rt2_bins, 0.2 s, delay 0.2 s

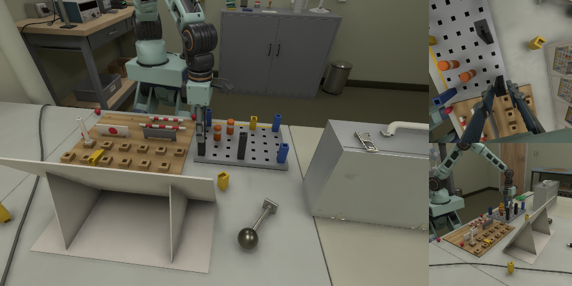R 414 357 114, 0 0 -100, 99 16 0, 34. Base. Camera 961 534 533, -76 -18 -63, -26 97 3

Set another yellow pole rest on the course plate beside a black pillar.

0 135 111 147 129 128 113 192 128 128 128
